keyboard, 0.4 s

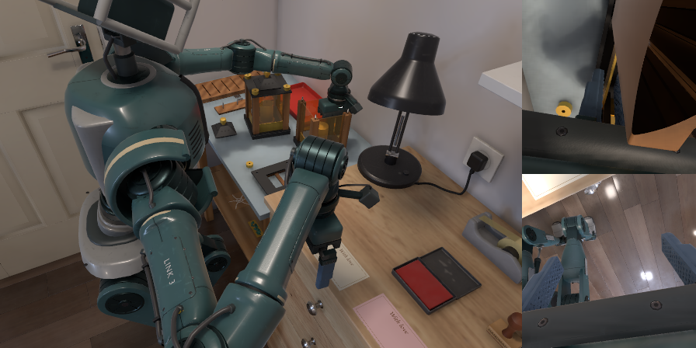R 82 564 425, 0 100 -1, 30 -1 -95, 110. L 238 765 1065, 1 100 -2, -95 0 -30, 13. Base. Camera 1597, 0 67 75, 100 0 0

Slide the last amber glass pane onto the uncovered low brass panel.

L> r31
